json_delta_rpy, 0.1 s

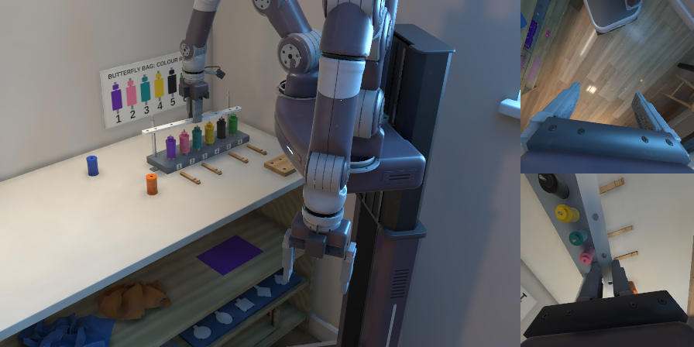R 309 -490 977, 0 0 -100, -44 90 0, 21. L 182 402 1038, 0 -1 -100, -87 50 0, 94. Base. Camera 471 1184 1704, -19 -85 -48, -98 20 4

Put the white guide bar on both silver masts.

{"right": {"position": {"x": -1.6, "y": -22.0, "z": 11.1}, "rotation": {"roll": 0.2, "pitch": -0.1, "yaw": 1.1}, "grip": 0.00}}
